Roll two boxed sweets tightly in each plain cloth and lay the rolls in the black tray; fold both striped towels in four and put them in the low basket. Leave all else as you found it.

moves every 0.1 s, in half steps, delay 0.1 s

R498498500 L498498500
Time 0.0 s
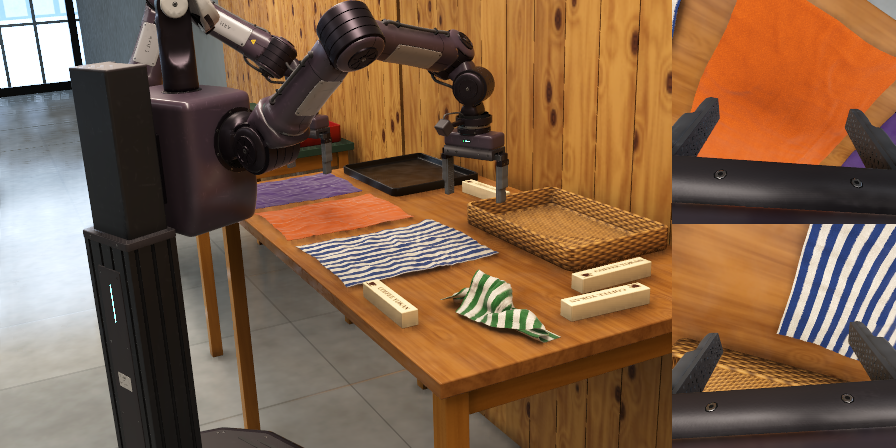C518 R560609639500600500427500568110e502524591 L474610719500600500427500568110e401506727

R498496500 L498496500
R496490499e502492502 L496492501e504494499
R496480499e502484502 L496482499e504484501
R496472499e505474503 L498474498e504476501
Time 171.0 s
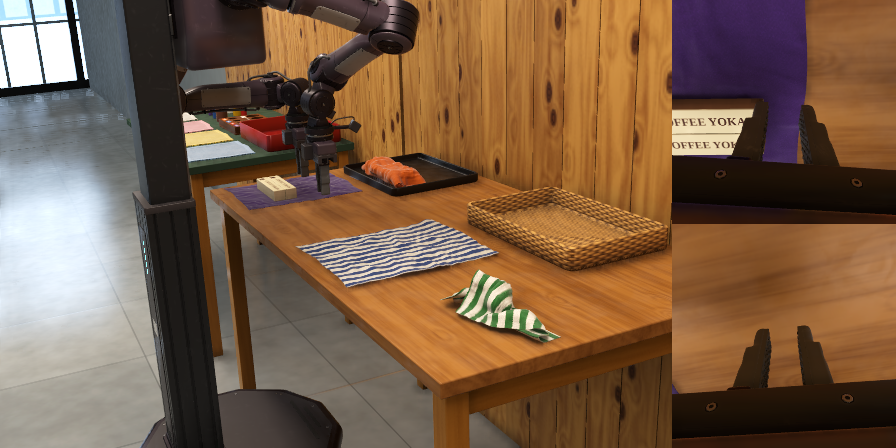C518 R482627726500600500530500405023e525527674 L467627774501600500530500405027e387568748

R497498496
hold
hold
hold
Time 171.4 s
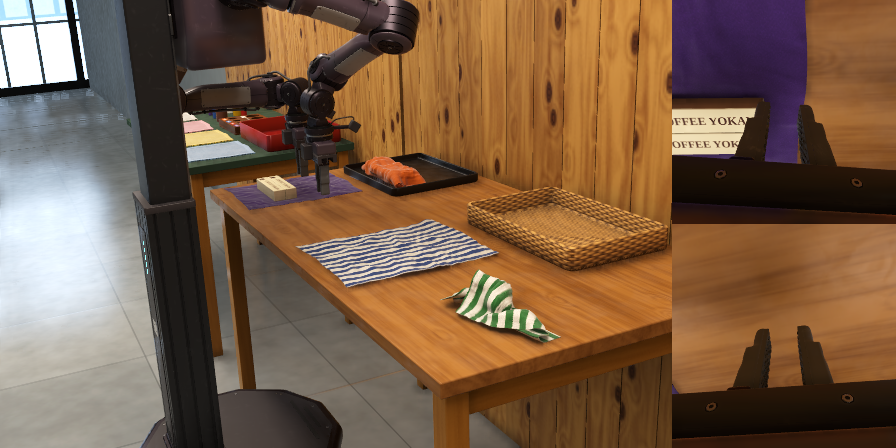C518 R482626726500600500530500405023e525527673 L467626774501600500530500405024e387568748

B497505501
B492515504
B485527507
B479538510
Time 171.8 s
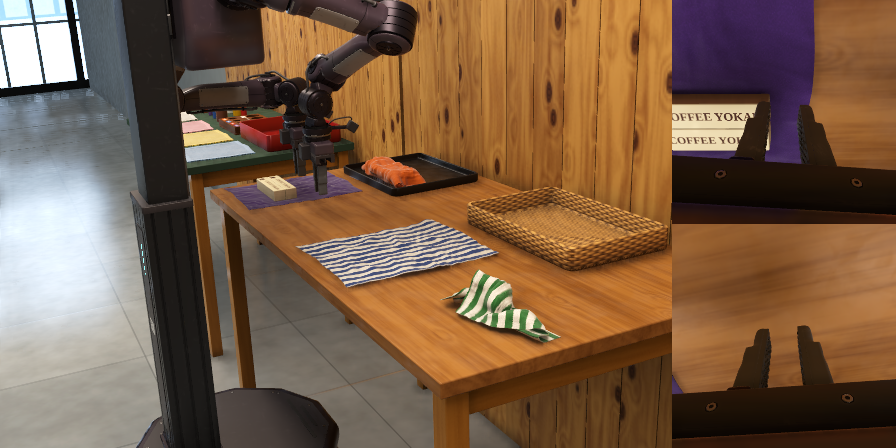C518 R479627728499600501531501405023e523527676 L464626776500600501531501405024e384568750

B474546512
B471551514
B470552514
B472550513
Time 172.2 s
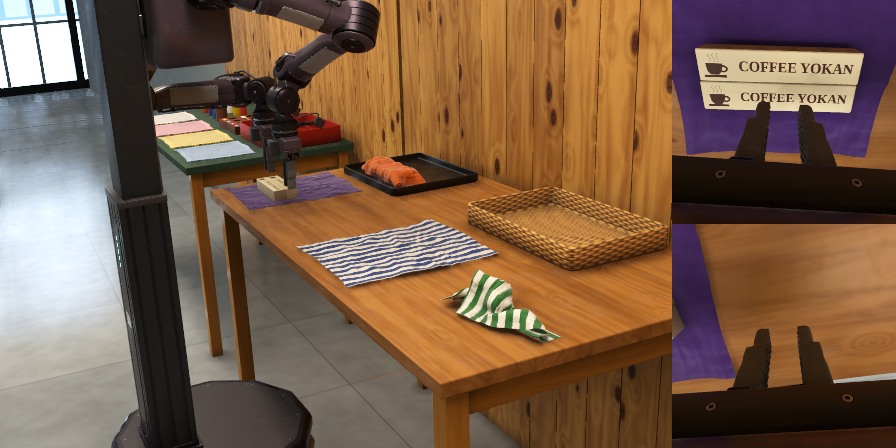C518 R457626746500600500535500406023e506527693 L440626793501600500534500406024e364568761

R503500495 B475545512
B479538511
B484528508
B490517505
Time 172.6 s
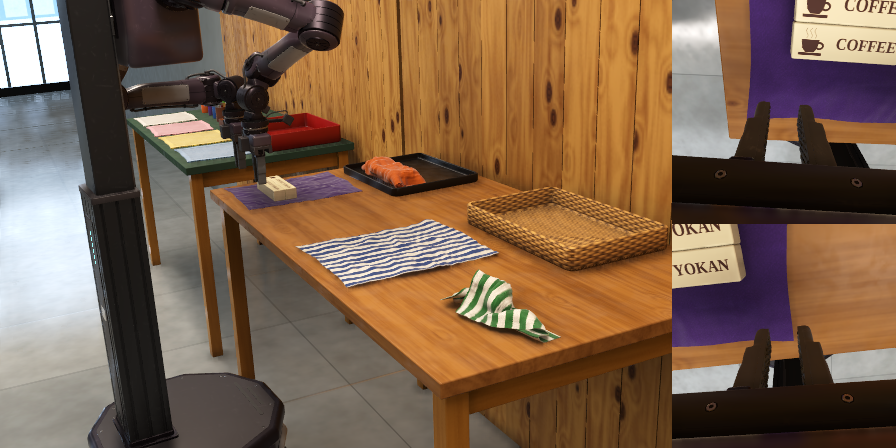C518 R438626761500600500538500407023e488527710 L420627807501600500538500407024e344568773

hold
hold
hold
hold
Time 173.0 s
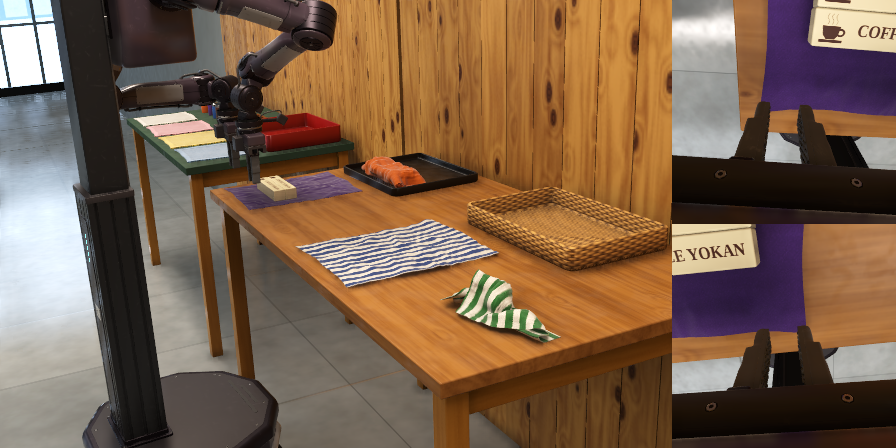C518 R436626762500600500538500408023e484527713 L417626809501600500538500408024e340568776

hold
hold
hold
hold
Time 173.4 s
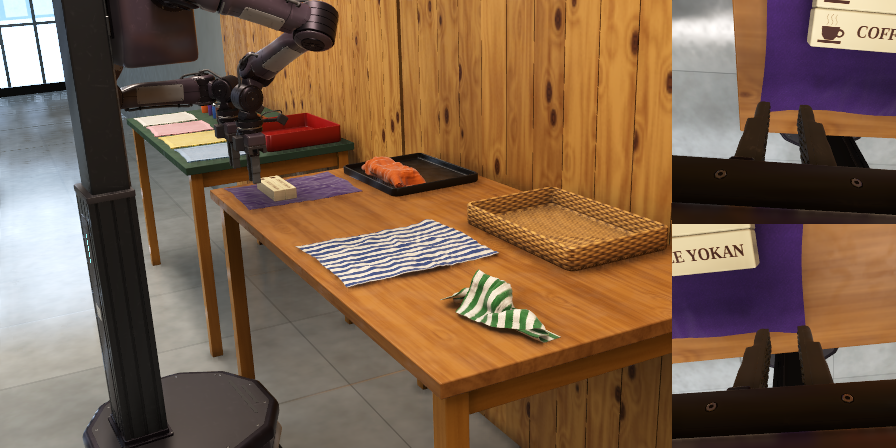C518 R436626762500600500538500408023e484527714 L417626809501600500538500408024e339568776

hold
hold
R493510495 L491510496
R484520493 L483520495
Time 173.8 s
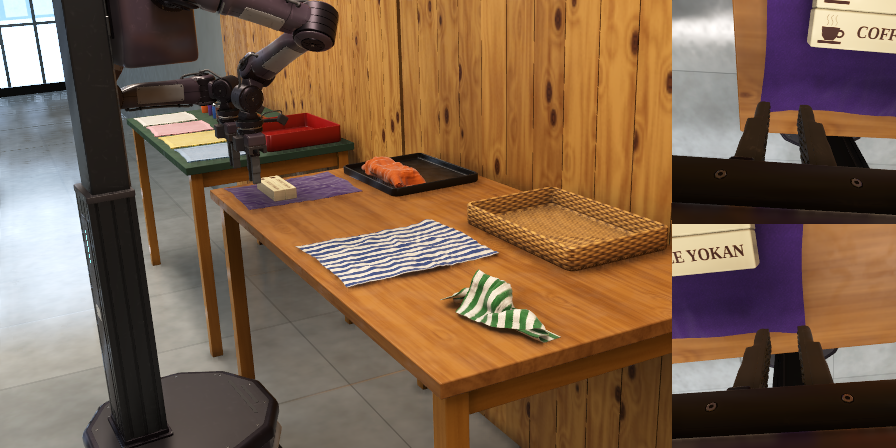C518 R436626762500600500538500408023e484527714 L417626808500600500538500408024e339568776

R480526489 L479526494
R480530489 L479530494
R482532489 L479532494
R484530489 L480530493
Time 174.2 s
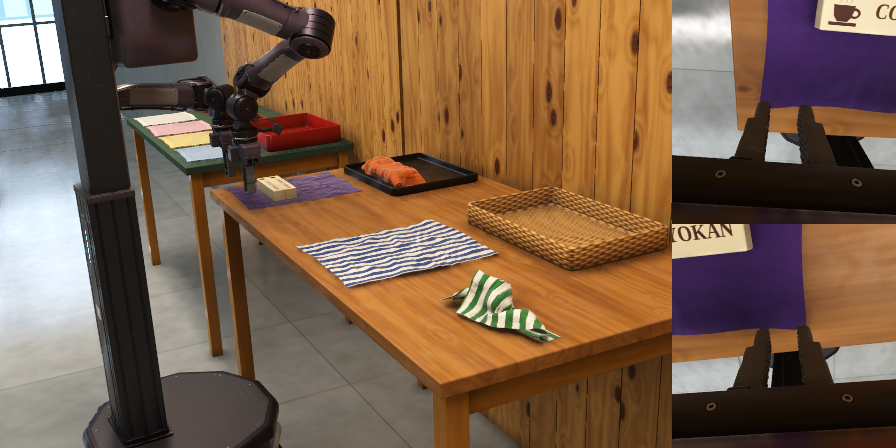C518 R432633760500600500538500408023e482531714 L413633807500600500538500408024e333567784

R486528490 L486528492
R491524494 L489524494
R493520495 L493520497500500500500
R498518498 L498518498
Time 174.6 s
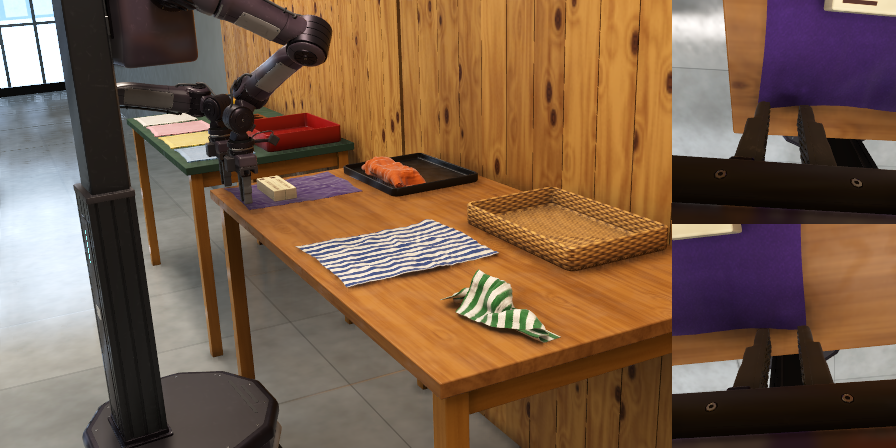C518 R430639758500600500538500408023e480535714 L410639806500600500538500408024e327565795

R500514500 L500514500
R500512498 L500512498
R500512498 L500510498
R498510498 L500508498
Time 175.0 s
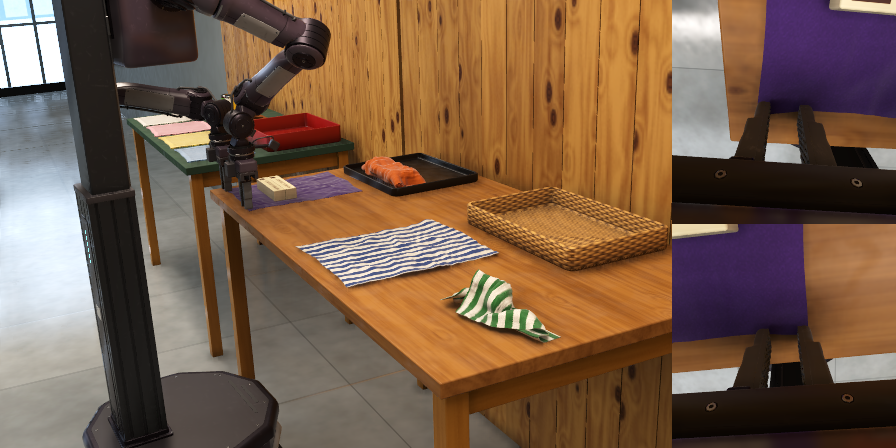C518 R430643759500600500538500408023e479537714 L410643806500600500538500408024e327564799

hold
R499502496500502500497 L498500498500500500497
R499502496500502500509 L498502498500500500508
hold
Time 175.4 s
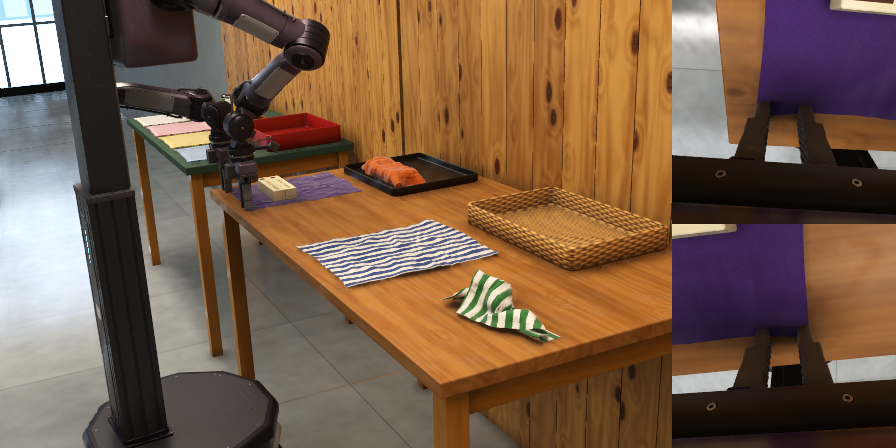C518 R430643759500600500538500407023e478537714 L410643806500600500538500408024e327564800

hold
R500502498
hold
hold
R498502500500500500496 L499500496500500502496
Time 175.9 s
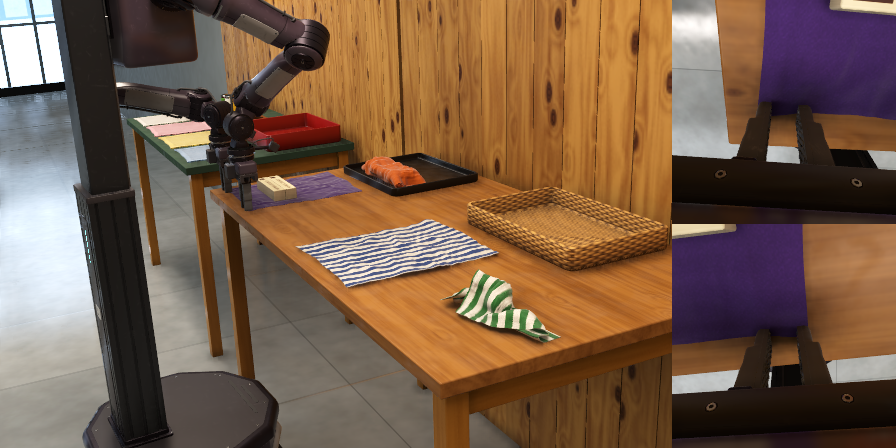C518 R430643759500600500538500407022e478537714 L410643806500600500538500408021e327564800

R498502502500500500494 L501500494500500502494
R498502502 L501502494500500500500
R498502502
L499500496500500500494
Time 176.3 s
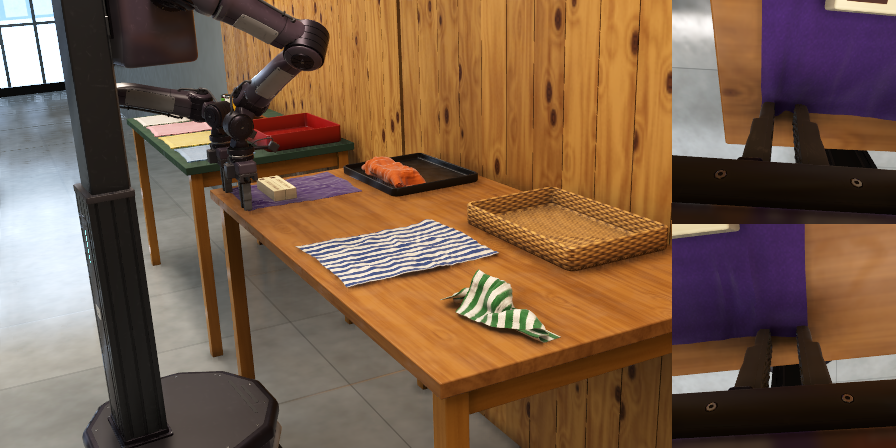C518 R429643759500600500538500407016e478537715 L410643806500600500538500408016e328564800

R498502502500500500494 L499500494
L499502494500500500497
R498502500500500500497 L499500496
R498502500 L500500498500500500504
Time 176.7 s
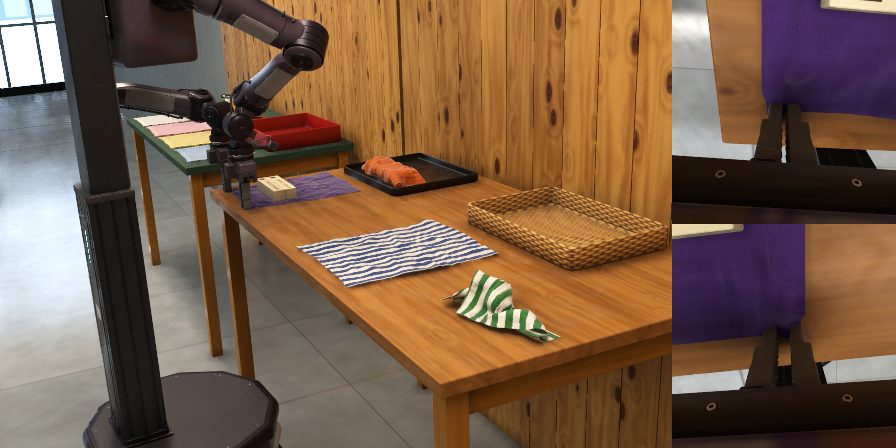C518 R429643760500600500538500407010e478538715 L410643805500600500538500407003e328564800

hold
R498502500500500500497 L500500498500500500497
hold
L500502498500500500497
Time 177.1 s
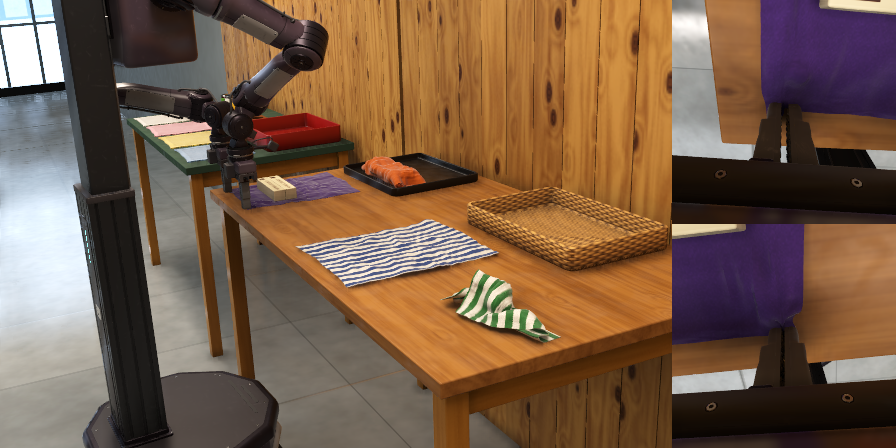C518 R429643760500600500538500408001e477538716 L410643805500600500538500407005e328564800

hold
hold
R498502498500500500504
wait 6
L498494498
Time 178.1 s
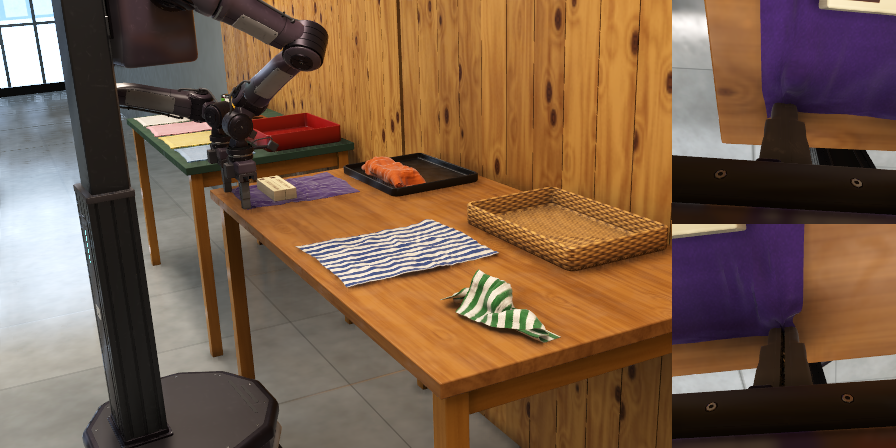C518 R429643760501600500538500408001e477538716 L411643805500600500538500407000e328564800

L498488498500500500515
L500490498
L504494497500500500530
L506496497
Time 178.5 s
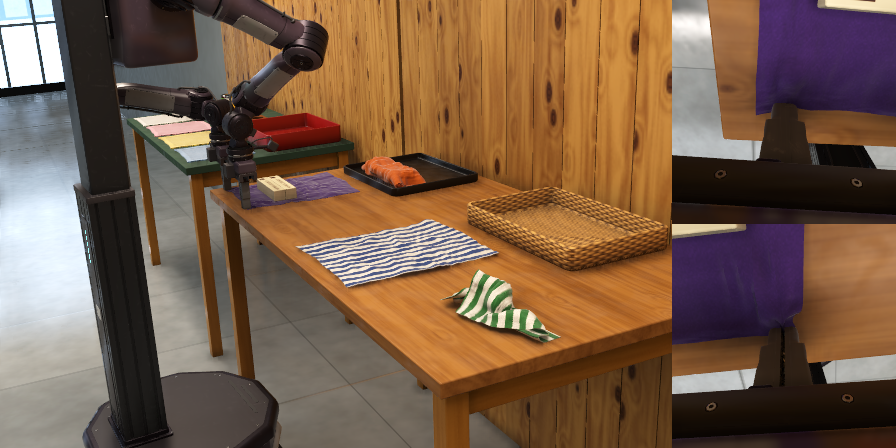C518 R429643760501600500538500408001e477538716 L410642805500600500538500407001e328565799

hold
hold
L500498498
hold
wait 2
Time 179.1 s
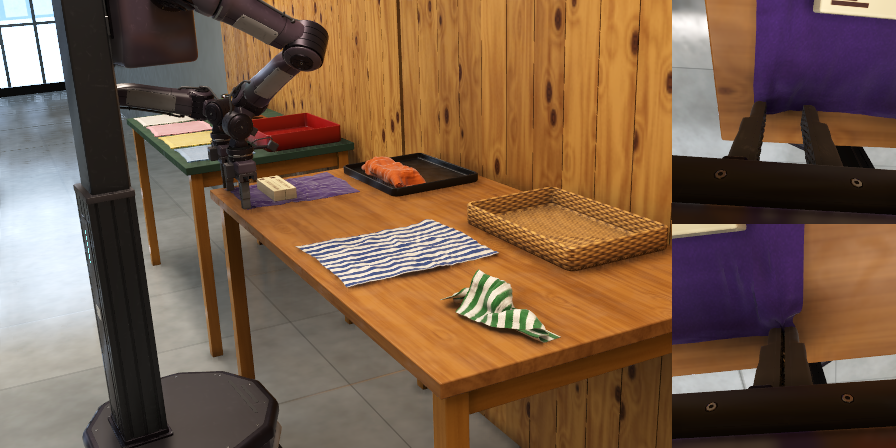C518 R429643760501600500538500408001e477538716 L411641804500600500538500407030e329565798

L500504500
L502508500
L502510500
L502510500
L500506500
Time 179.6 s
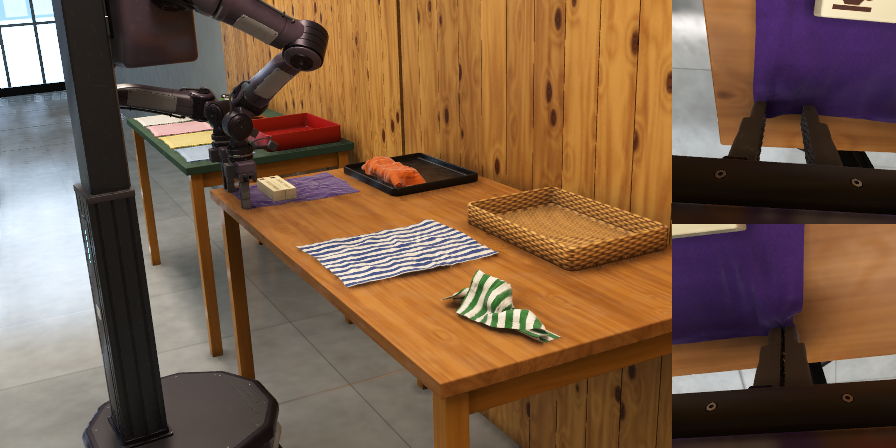C518 R429643760501600500538500408001e477538716 L412643805500600500538500408030e329565799

hold
hold
L499502496500500500496
L501502494500500500494
L501502494
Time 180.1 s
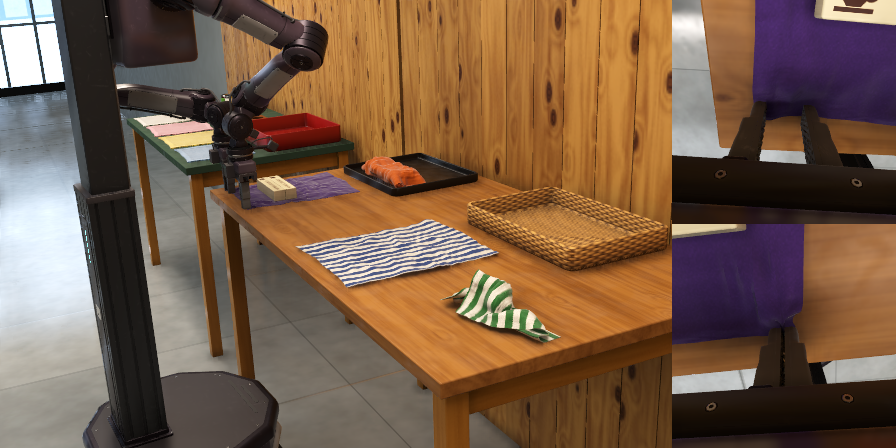C518 R429643760501600500538500408001e477538716 L412643805500600500538500408030e329565800

L501502494
L501502494
L499502494500500500494
L499502494
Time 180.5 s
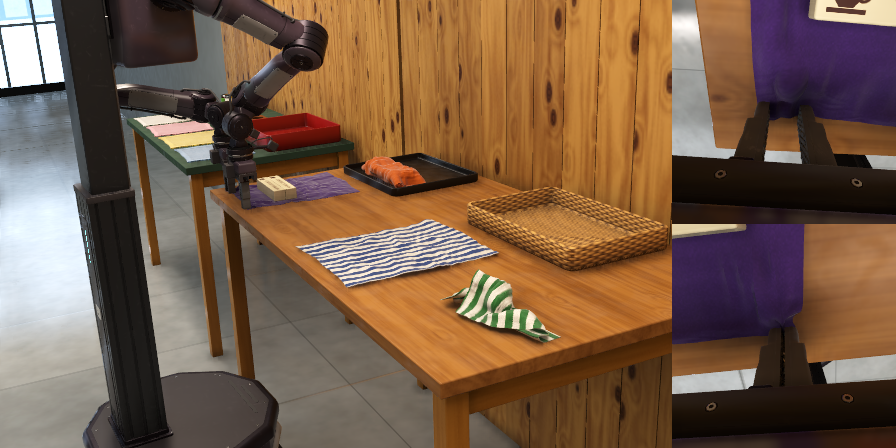C518 R429643760501600500538500408001e477538716 L413643804500600500538500408024e330565800

L499502494500500500494
L499502494
L499502494500500500496
L499502494
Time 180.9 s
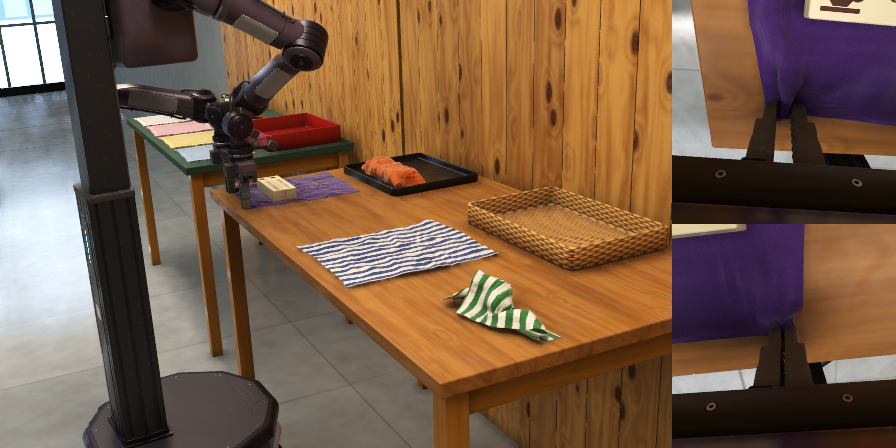C518 R429643760501600500538500408001e477538716 L413643803500600500538500408012e330565801

L499502496500500500497
L499502496
hold
hold
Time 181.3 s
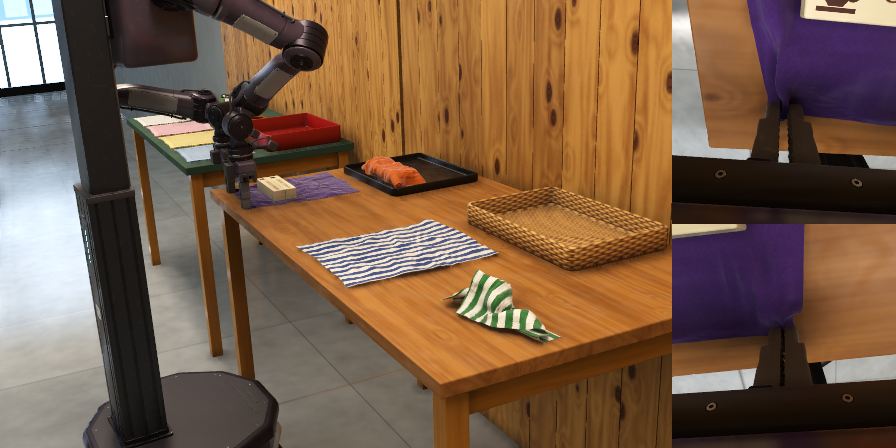C518 R429643760501600500538500408001e477538716 L413643802500600500538500408007e330565801

hold
hold
L499502496
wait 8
Le510502521
Le515502540
Le519500547
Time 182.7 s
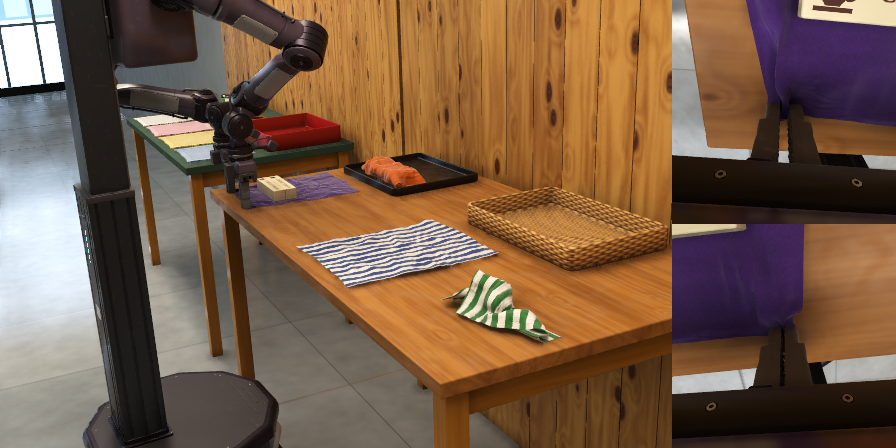C518 R429643760501600500538500408001e477538716 L413643802500600500538500408007e330565803

Le522496551
Le524494555
Le527492558
Le529488560
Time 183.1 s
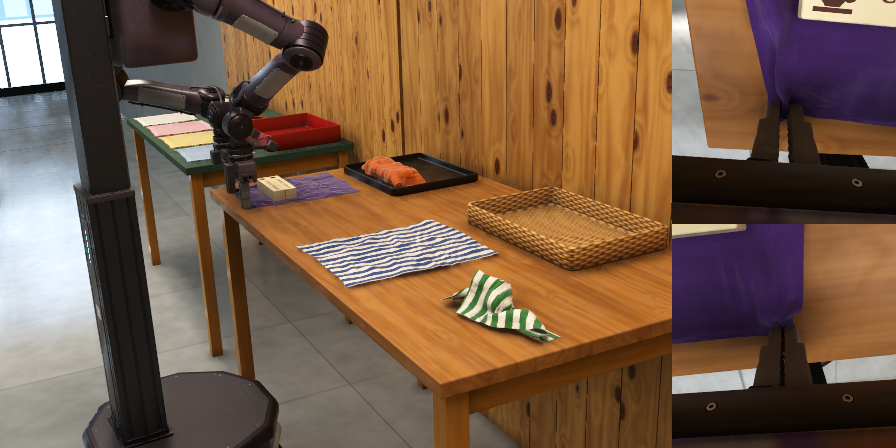C518 R429643760501600500538500408001e477538716 L413643802500600500538500408007e334565814

Le532484561
Le533482561
Le535480559
Le537476556
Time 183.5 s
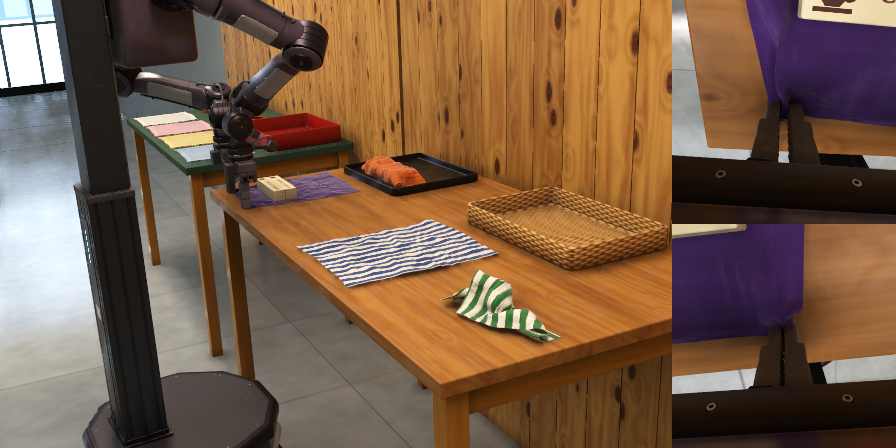C518 R429643760501600500538500408001e477538716 L413643802500600500538500408007e340561828

Le538474552
Le539474548
Le541474545
Le542472541
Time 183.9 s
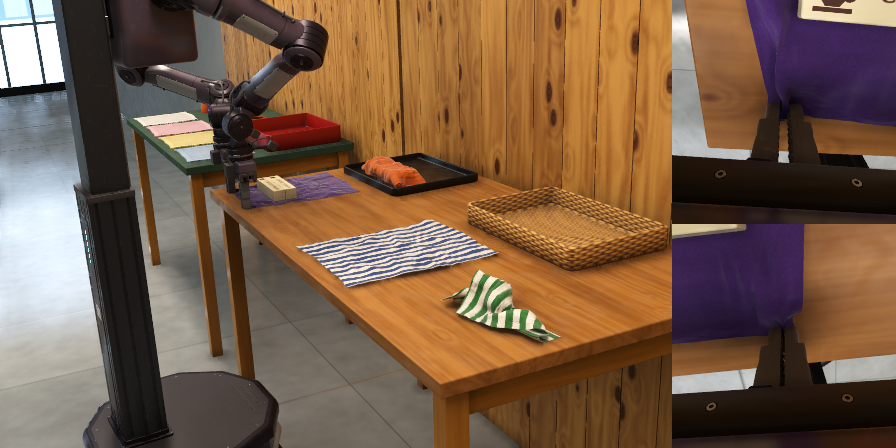C518 R429643760501600500538500408001e477538716 L413643802500600500538500408007e348556839

Le541472537
Le543472535
Le544472531
Le545470526
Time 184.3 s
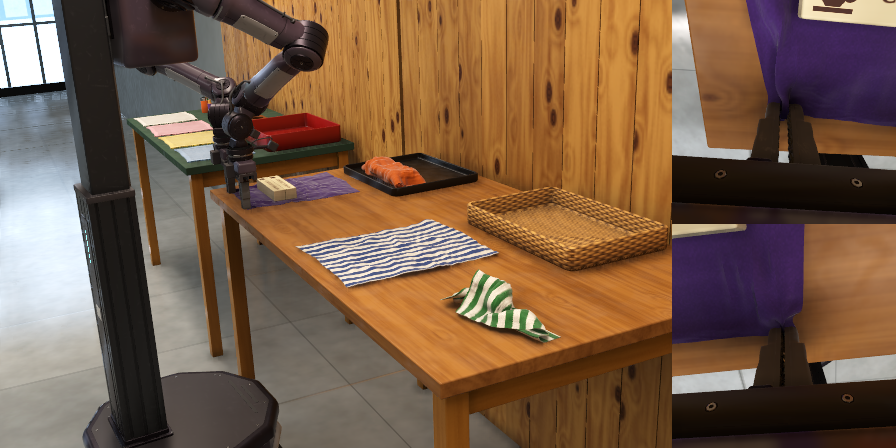C518 R429643760501600500538500408001e477538716 L413643802500600500538500408007e356549848

Le545470524
Le547470522
Le548470520
Le550470515
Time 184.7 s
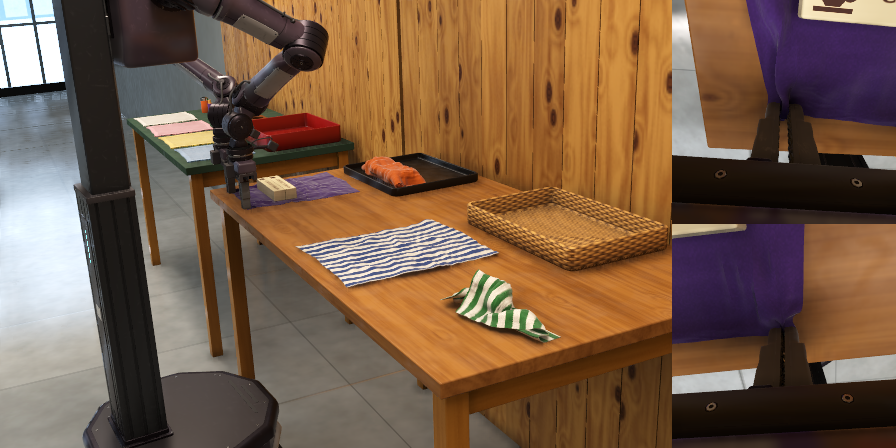C518 R429643760501600500538500408001e477538716 L413643802500600500538500408007e366543854

Le551470513
R500498500500500502500 L498498498e545472510
R504484499 L502486502498500502500e528478507
R508470501499500504500 L509472502499500504500
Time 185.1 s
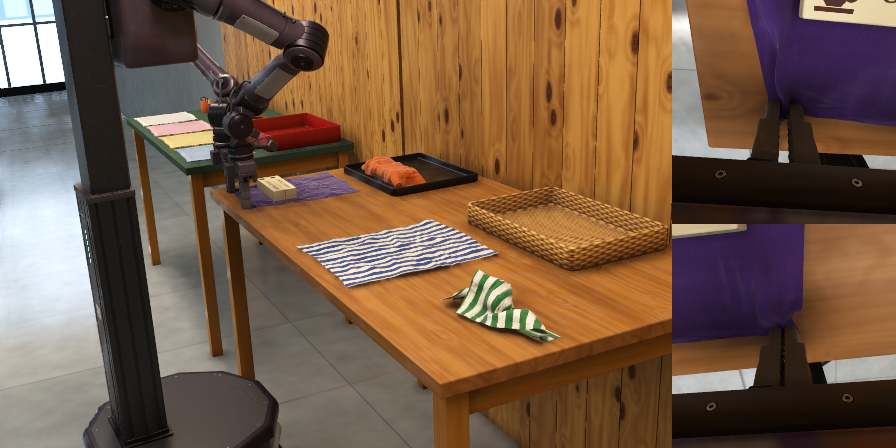C518 R429643760500600500538500408001e477538716 L413643802500600500538500408007e375536857

R511464502499500504500 L511464504499500504500
R513462504497500507500 L513464504497500507500
R519460505494500513500 L518464507494500513500
R524462508491500518500 L524464508493502520500e544482496
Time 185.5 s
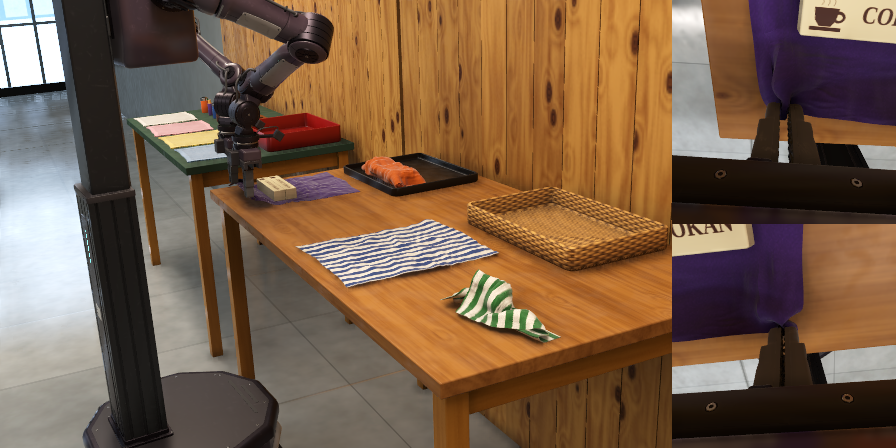C518 R432635761495600498538500408001e480534714 L416635804495600498538500408007e378533858

R528466511490500522500 L526468509492502524500e552482493
R532470510490500524500 L528472509490500524500e553486488
R535476512490500524500 L530476511490500524500e557482488
R537482514492500522500 L533480512492500522500e564478482
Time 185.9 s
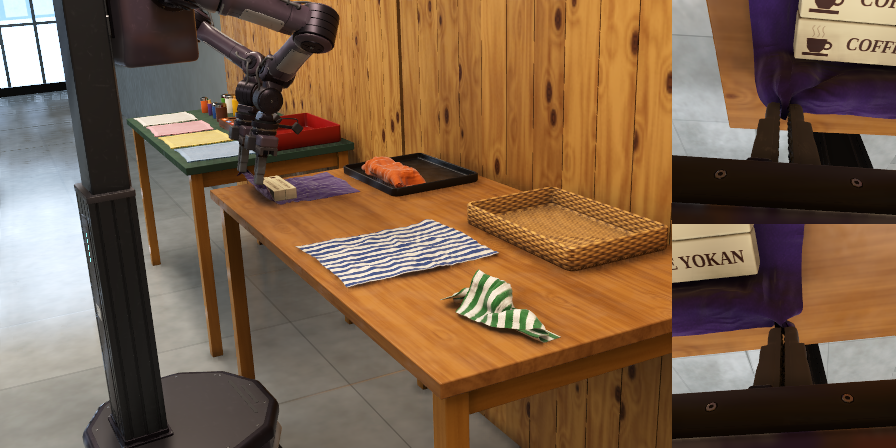C518 R438628764481598491538499408001e484528712 L421630806480598491538500407007e387529857

R537486514492500522500 L535486514492500522500e565480476
R535492514490500522500 L533492512490500524500e563490468
R533498512488500525500e491492540 L530498511490500524500e567492457
R528504511490500524500e485488552 L526504509490500524500e570494451
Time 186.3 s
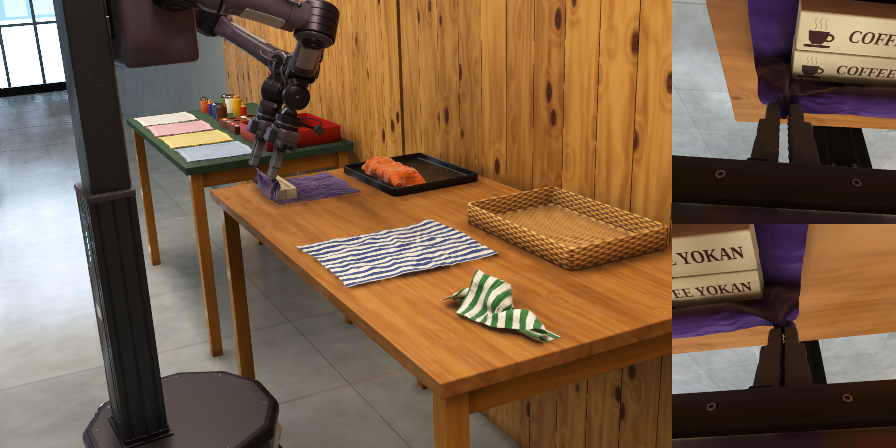C518 R447625768462591483538499408001e484526715 L430627810461591483538499408007e401525853

R526508509490500522500e480492557 L524504510490500522500e569496443
R521510506491500520500e472504558 L518508507491500520500e564502438
R517512505493500518500e468508557 L513510506495500517500e555510433
R513516504494500513500e462510558 L511514504497500515500e548518428
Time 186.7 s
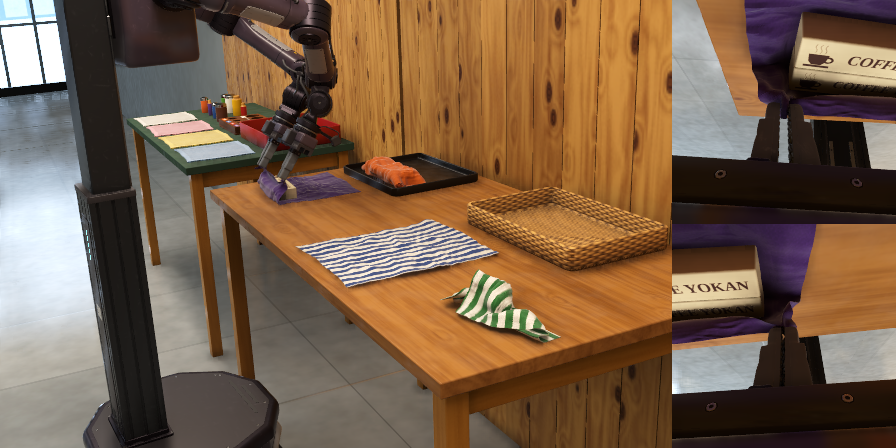C518 R453627770447582477538499408001e480525726 L435628812447581477538499408007e415524841

R511520504496500509500e455514557 L507518503496500511500e543524425
R508522501496500509500e447522556 L505518503496500509500e536528416
R506520499496500509500e443526553 L503516504498500509500e531532411
R507512503e451522542 L506508499499500504500
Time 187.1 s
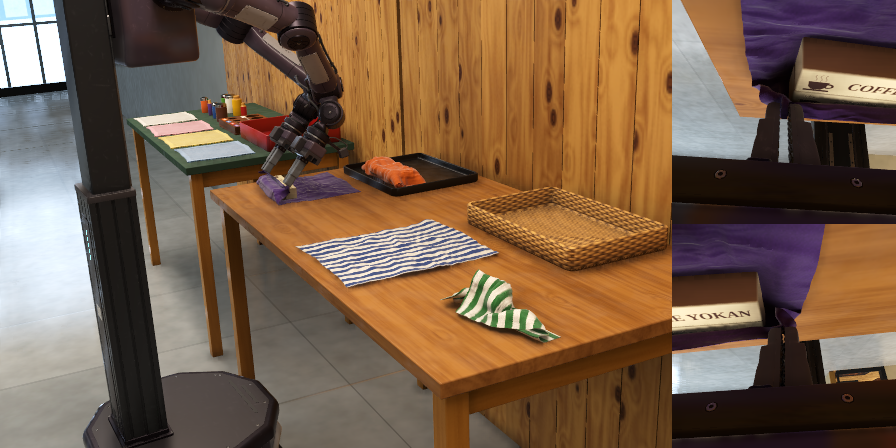C518 R455632771441576474539498408001e471528737 L437632813440576474539499408007e423529827

R503502504500500502500e472512523 L508500499
R500498498e487504508
L493498497
hold
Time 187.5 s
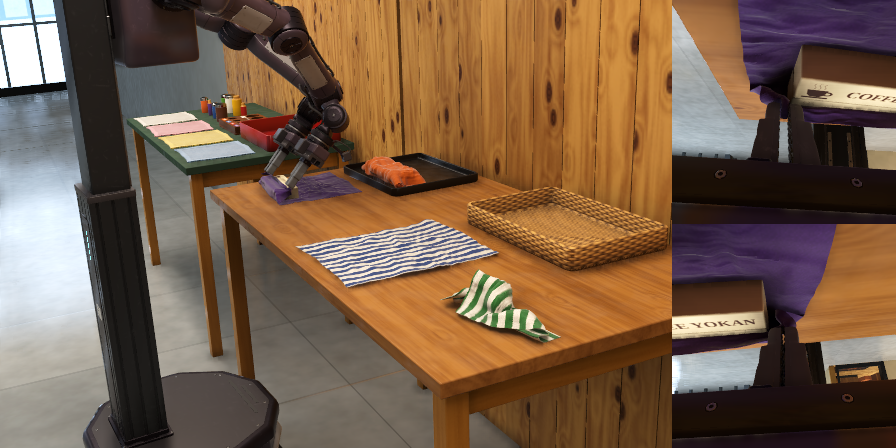C518 R457633772439574473538499408001e465531742 L439633813439574474539499408007e426532817

hold
hold
hold
R495496493
hold
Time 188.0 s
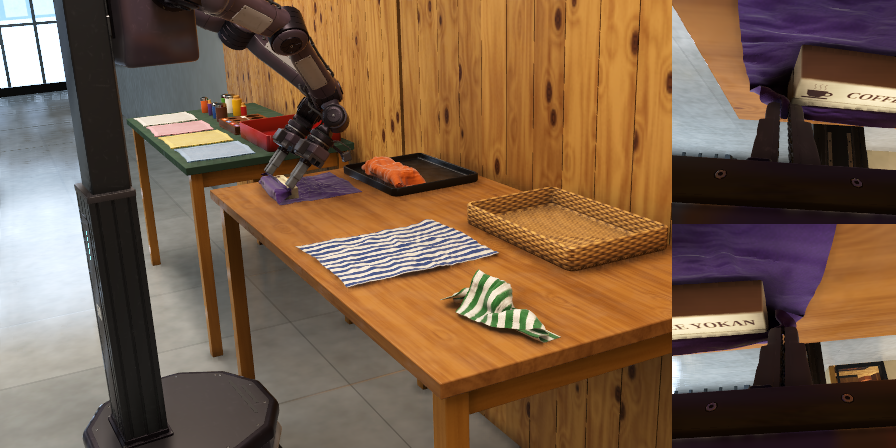C518 R457634772439574473538499408001e465531742 L439634813439574474539499408007e426532817

R497498492
R497498494
hold
R497498496500500500513 L493496497500500500511
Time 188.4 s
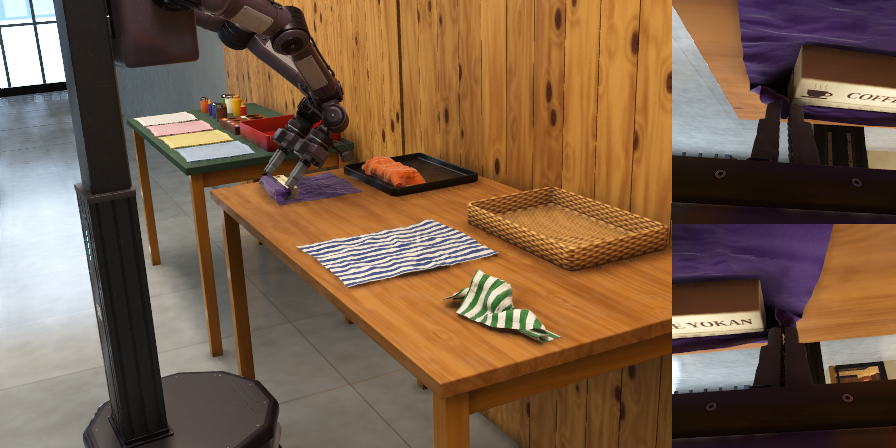C518 R456633771439574473538499408001e465530742 L439634813439574474539499408007e426532817

R497498494 L494496499
R497498492 L494496501
Re506494497
hold
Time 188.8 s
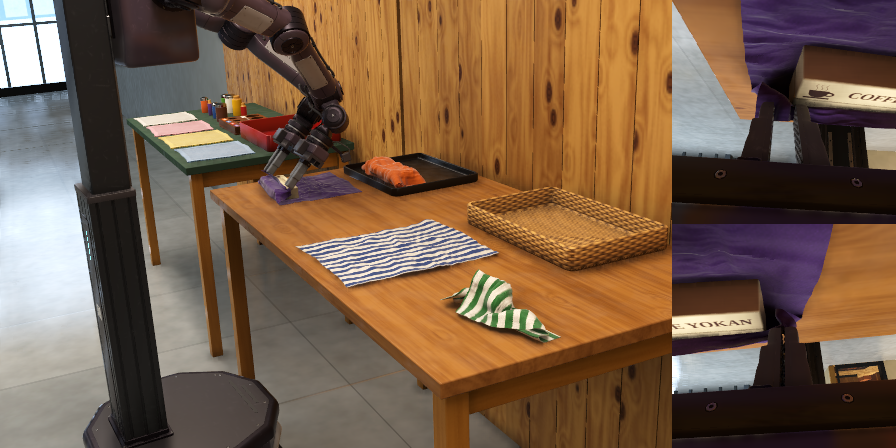C518 R456634771439574473539499408006e465530742 L439633814439574474539499408018e426532817

R497496494
L491496498
R502496498503500493500 L494496501503500493500e493480540
R508494501505500485500 L503492506507500484500e485462576
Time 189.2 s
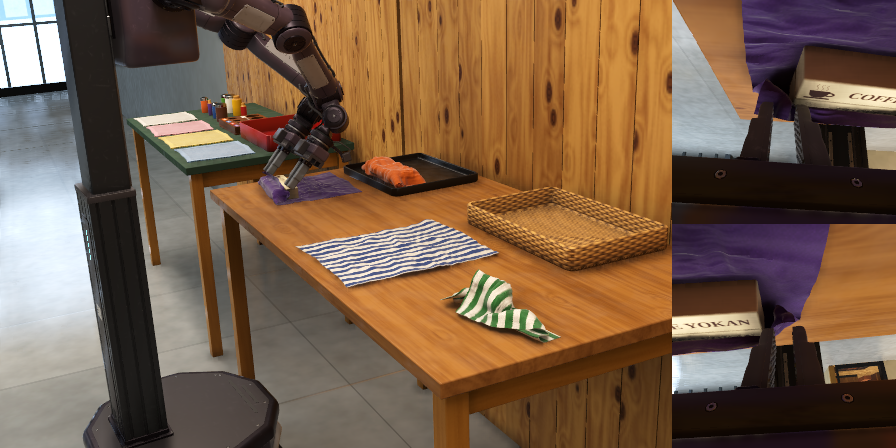C518 R457634771439574473538499408014e467529741 L439633814439574474539499408018e426532817

R519492503510500478500 L514490510510500476500e481452583
R523490506513500471503 L520490511511500472503
R528486507513500469500 L524488508511500470500
R528486509511500472506 L526488509511500472505
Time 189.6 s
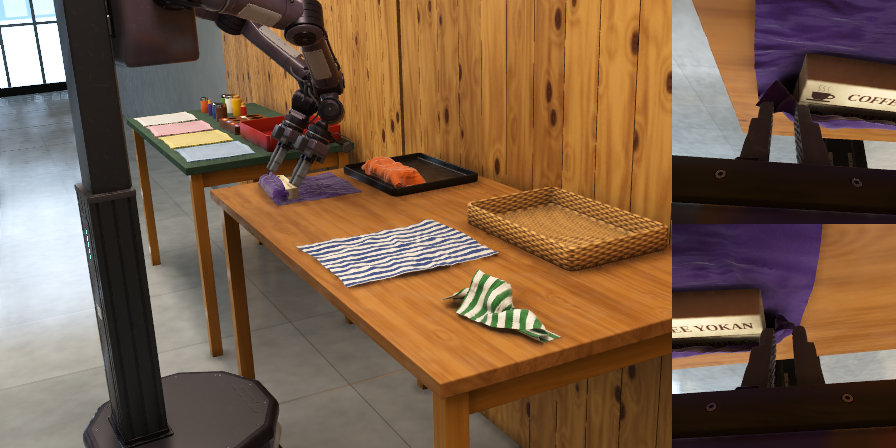C518 R461632772452585479538499408014e477524731 L442632817451585479538499408018e420522836

R530490509511500474500 L529488513511500474500
R532490510513500473503 L531488515513500471500
R534490510513500473500 L531488515513500471500
R534488510511500474503 L531488515511500472505
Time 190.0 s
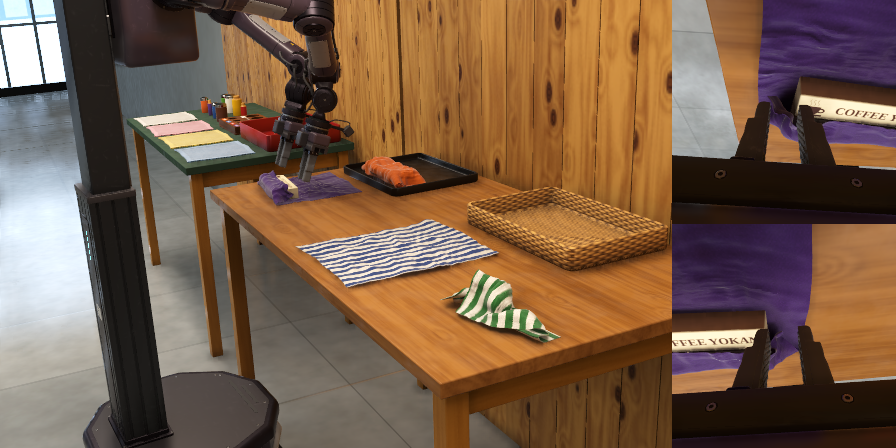C518 R468630775471595487538499408023e483519724 L449630820471595488538500408023e414516846

R532488510511500474500 L531490515509500474500
R530490509511500474504 L529490515510500476500
R528492507510500478500 L526490511510500478500
R524492508509500480500 L522492510509500480500
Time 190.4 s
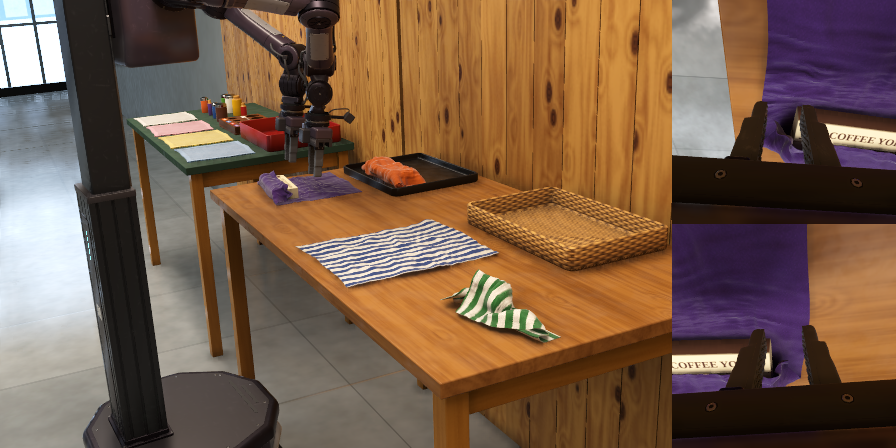C518 R474628777488599495538500408030e485515720 L455628823488599495538500408028e409513851

R514494501504500487500 L513494506506500487500
R504498499501500496500 L503496504503500495503
hold
hold
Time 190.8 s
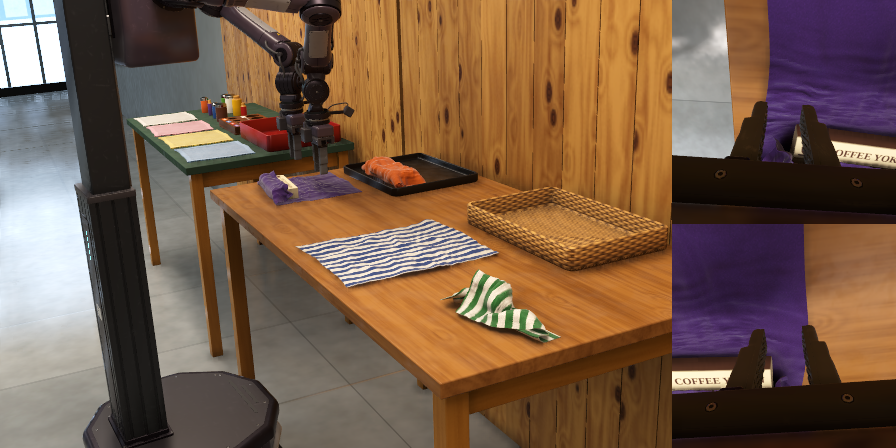C518 R479627779500600500538500408030e486514719 L459627825500600500538500408028e406512853

hold
L499498496500500500503
L497498496500500500503
L498500498500500500503
hold
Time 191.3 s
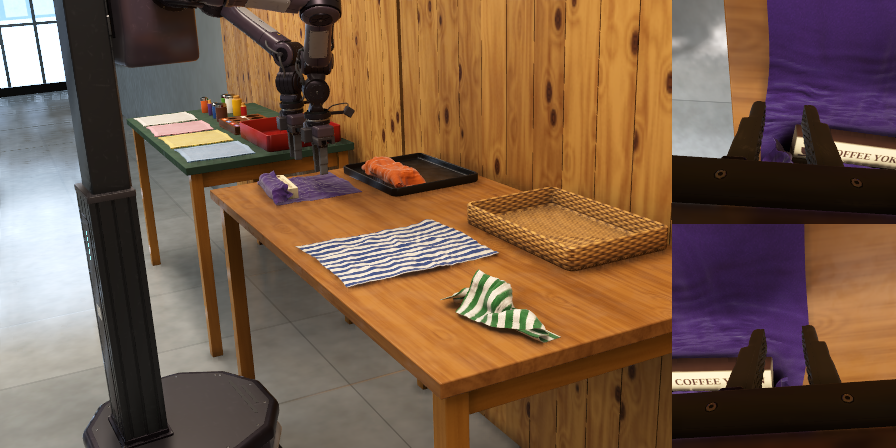C518 R479627779500600500538500408030e486514719 L459627825500600500538500408031e407512853

hold
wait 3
R500498500
hold
hold
